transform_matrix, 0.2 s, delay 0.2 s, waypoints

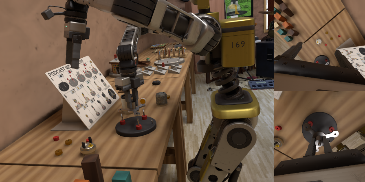R 335 113 924, 1 0 -100, -54 -84 -1, 23. L 444 323 1149, 22 17 -96, 62 -79 0, 110. Base. Camera 29 1023 1256, 28 -92 -28, -96 -26 -13
right matrix: 0.845 -0.535 0.011 0.335 -0.535 -0.845 -0.001 0.113 0.010 -0.005 -1.000 0.924; gripper: 0.023
left matrix: 0.756 0.618 0.216 0.444 0.595 -0.786 0.167 0.323 0.273 0.002 -0.962 1.149; gripper: 0.110
base: 0.000 0.000 0.000

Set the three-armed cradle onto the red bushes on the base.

right matrix: 0.845 -0.535 0.011 0.336 -0.535 -0.845 -0.001 0.111 0.010 -0.005 -1.000 0.914; gripper: 0.001
left matrix: 0.758 0.616 0.215 0.444 0.593 -0.788 0.165 0.323 0.271 0.002 -0.963 1.148
